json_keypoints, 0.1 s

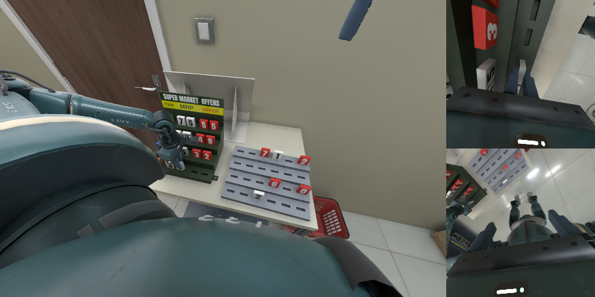R 288 -3 539, 0 0 -100, 0 -100 0, 110. L 283 419 64, 1 0 -100, -92 -39 -1, 11. Base. Head 37 47. Camera 93 47 557, 55 41 -73, 60 -80 0
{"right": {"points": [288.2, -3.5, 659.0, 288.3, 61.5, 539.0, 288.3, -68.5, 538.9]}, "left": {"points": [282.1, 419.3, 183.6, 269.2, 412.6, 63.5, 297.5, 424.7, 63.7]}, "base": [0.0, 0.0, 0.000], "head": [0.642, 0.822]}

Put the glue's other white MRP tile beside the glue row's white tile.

{"right": {"points": [288.2, -3.3, 659.0, 288.3, 61.7, 539.0, 288.3, -68.3, 539.0]}, "left": {"points": [282.2, 419.1, 178.0, 274.2, 414.7, 58.0, 292.6, 422.6, 58.1]}, "base": [0.0, -0.1, 0.000], "head": [0.639, 0.820]}
